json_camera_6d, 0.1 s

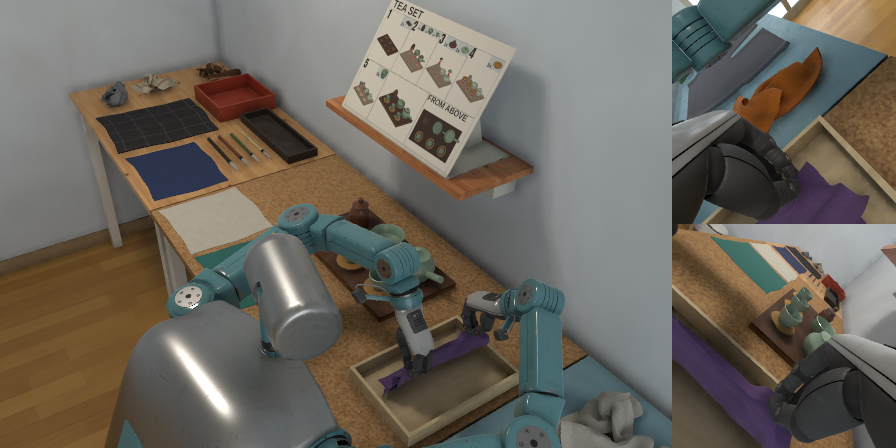R 298 232 1376, -7 75 65, -54 -58 61, 0, tips 14 48 121, 20 55 124, 3 51 124. L 148 288 1299, -7 75 66, -53 -58 62, 0, tips 17 -47 121, 21 -60 125, 4 -54 125. Base. Camera 1098, 1 -81 -59
{"right": {"position": [0.298, 0.232, 1.376], "rotation": [-0.842, 0.309, -0.442, -0.535, -0.579, 0.615], "gripper": 0.000, "thumb": [0.014, 0.048, 0.121], "index": [0.020, 0.055, 0.124], "middle": [0.003, 0.051, 0.124]}, "left": {"position": [0.148, 0.288, 1.299], "rotation": [-0.845, 0.308, -0.437, -0.530, -0.583, 0.615], "gripper": 0.000, "thumb": [0.017, -0.047, 0.121], "index": [0.021, -0.060, 0.125], "middle": [0.004, -0.054, 0.125]}, "base": [0.000, 0.000, 0.000]}

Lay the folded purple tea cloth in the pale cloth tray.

{"right": {"position": [0.298, 0.230, 1.376], "rotation": [-0.845, 0.307, -0.438, -0.531, -0.581, 0.617], "gripper": 0.000, "thumb": [0.018, 0.064, 0.113], "index": [0.020, 0.045, 0.119], "middle": [0.004, 0.045, 0.121]}, "left": {"position": [0.148, 0.284, 1.299], "rotation": [-0.845, 0.307, -0.437, -0.530, -0.583, 0.615], "gripper": 0.000, "thumb": [0.018, -0.062, 0.114], "index": [0.020, -0.047, 0.119], "middle": [0.005, -0.046, 0.121]}, "base": [0.000, 0.000, 0.000]}
